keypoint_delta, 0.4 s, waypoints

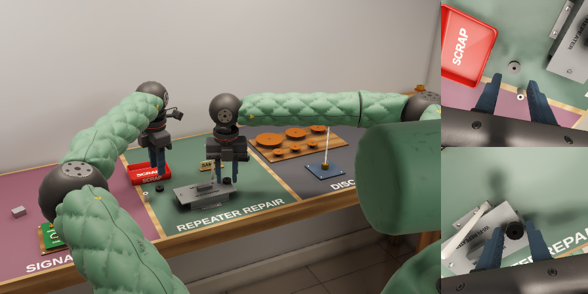R 5 729 1187, 0 100 0, 100 0 4, 33. L -189 697 1201, 0 100 0, 53 0 -85, 38. Camera 1560, -1 47 88, 100 2 0

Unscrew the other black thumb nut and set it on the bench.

R500500499517500543483500461 L500500500500500500500500500
